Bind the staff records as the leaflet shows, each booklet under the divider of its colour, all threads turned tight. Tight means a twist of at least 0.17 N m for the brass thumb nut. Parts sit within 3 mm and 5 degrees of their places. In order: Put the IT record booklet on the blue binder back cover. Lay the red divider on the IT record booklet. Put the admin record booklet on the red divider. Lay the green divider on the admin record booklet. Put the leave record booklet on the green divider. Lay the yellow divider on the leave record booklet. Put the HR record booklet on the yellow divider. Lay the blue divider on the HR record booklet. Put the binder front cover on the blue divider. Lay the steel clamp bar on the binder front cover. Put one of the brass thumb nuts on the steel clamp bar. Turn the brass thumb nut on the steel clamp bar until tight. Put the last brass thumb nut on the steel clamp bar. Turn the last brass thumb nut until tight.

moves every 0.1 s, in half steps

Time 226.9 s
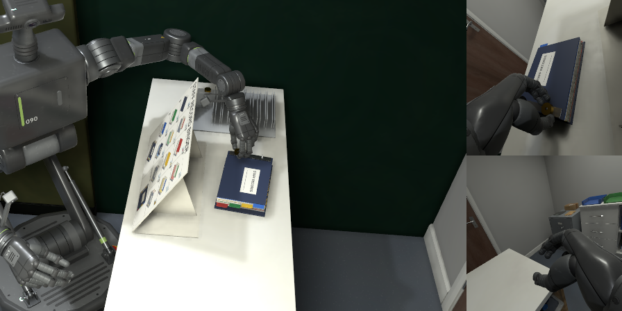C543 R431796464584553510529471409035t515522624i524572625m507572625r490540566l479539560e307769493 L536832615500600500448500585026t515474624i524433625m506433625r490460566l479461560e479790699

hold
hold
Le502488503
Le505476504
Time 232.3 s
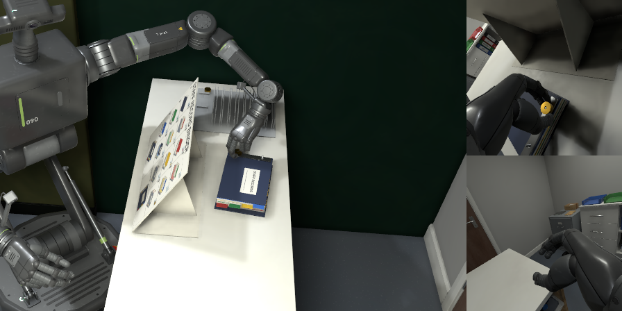C543 R432796464584553510529471409035t515522624i524572625m507572625r490540566l479539560e307769493 L536832615500600501562499578022t514472624i524435625m507433626r490457556l478459551e499760677

L498498501499426498500m500501499
L498498501498426501500
L500496500498424501500e451574561
L499498498500422500500
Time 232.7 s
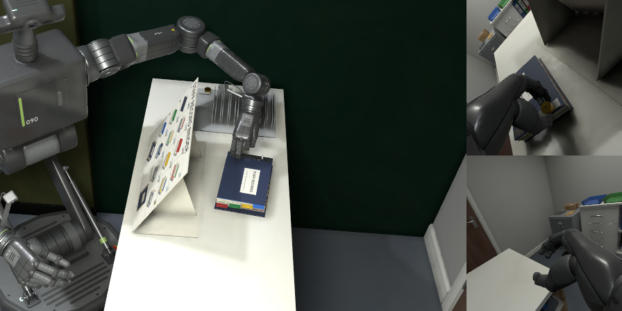C543 R431796464584553510529471409035t515522624i524572625m507572625r490540566l479539560e307769493 L536832615500600500524500597022t514472624i524435625m507434625r490457556l478459551e490774691

L498498501500422500500
L497498500500420500500
L498498501500416500500
L500496500500418500500i500501500e471514524
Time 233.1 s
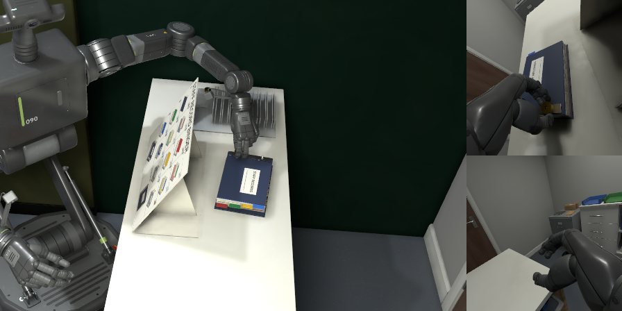C543 R431796464584553510529471409035t515522624i524572625m507572625r490540566l479539560e307769493 L536832615500600500471500596022t514472624i524435625m507434625r490457556l478459551e482784698

L500498500500442500500
hold
hold
hold
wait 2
